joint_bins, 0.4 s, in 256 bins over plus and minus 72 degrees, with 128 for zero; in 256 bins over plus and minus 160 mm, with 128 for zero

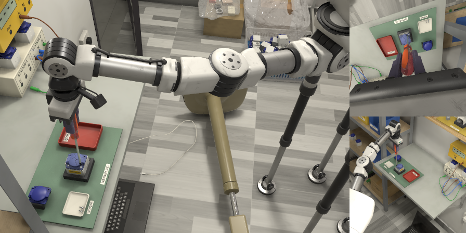R joints -17 101 78 30 -85 -101 14, 951 15 261, 8 -2 -100, 46 89 2, 22. Torso joints 680. Base. Camera 883 662 1066, -18 -59 -79, -96 29 0

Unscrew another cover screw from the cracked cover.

129 128 126 127 130 126 211 0 128 128 128 128
